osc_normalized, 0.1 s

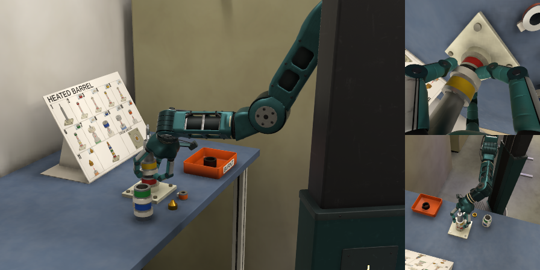R 385 415 64, 31 30 -91, -93 31 -21, 41, tips 0 -36 152, 12 7 142, -32 18 152. Base. Camera -1011 436 652, 94 -11 -32, -12 -99 0

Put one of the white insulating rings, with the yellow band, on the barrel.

[0.000, 0.000, -0.008, 0.000, 0.000, 0.000, 0.28, 0.000, -0.026, 0.001, 0.044, 0.025, 0.017, -0.020, 0.013, 0.000, 0.000, 0.000, 0.000]
